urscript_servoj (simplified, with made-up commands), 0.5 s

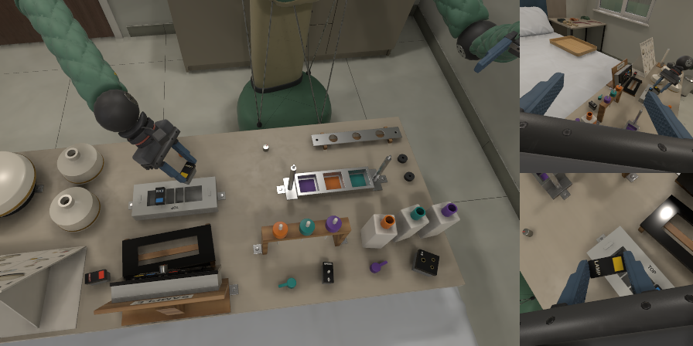R joints 24 89 -36 109 -71 48 -43, 671 -564 124, 38 46 -80, 77 -63 1, 47. L joints 53 20 -24 100 -97 63 -26, 870 8 428, 33 -93 -18, -95 -32 -5, 110. Torso joints 620. Camera 1105 -517 835, -45 15 -88, 32 95 0
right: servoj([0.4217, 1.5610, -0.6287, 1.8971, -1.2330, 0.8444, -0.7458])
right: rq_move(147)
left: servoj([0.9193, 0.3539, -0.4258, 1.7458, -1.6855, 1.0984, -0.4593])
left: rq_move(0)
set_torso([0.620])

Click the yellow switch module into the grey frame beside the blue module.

right: servoj([0.4518, 1.4691, -0.5875, 1.6090, -1.0501, 1.2100, -1.3153])
right: rq_move(170)
